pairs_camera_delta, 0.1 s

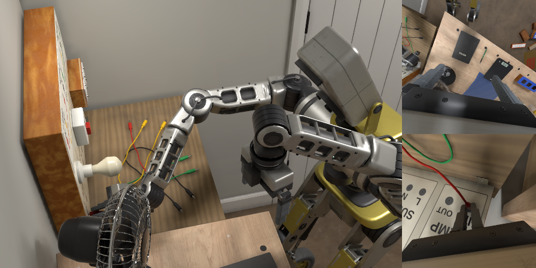R -303 227 1580, -79 30 53, 20 95 -24, 10. L 128 131 1118, 2 70 72, 50 61 -61, 110. Base. Camera 1367, -2 -70 -72

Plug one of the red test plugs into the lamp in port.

R: position x=-15 y=+2 z=-1 rotation rx=-0.1 ry=-0.5 rz=+0.2 grip=-10 | L: position x=-1 y=+1 z=+0 rotation rx=+0.0 ry=+0.1 rz=-0.1 | base forward=+0 left=+0 turn_left=+0.0
